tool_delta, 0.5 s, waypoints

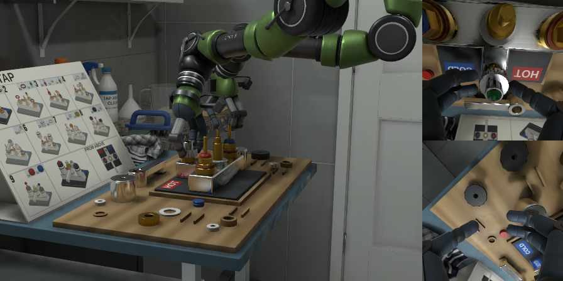R 32 288 1497, 0 100 0, 60 0 -80, 38, tips 0 -28 130, 12 27 131, -12 27 130. L -50 304 1278, 0 100 1, -38 1 -92, 41, tips 0 30 128, 12 -28 130, -12 -28 130. Base. Camera 379, 0 21 98, 100 0 0

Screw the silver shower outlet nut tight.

R500501500500500500499t500499500i500500500m500500500 L500502498498500379496t500500501i500504500m500503500 B500500500
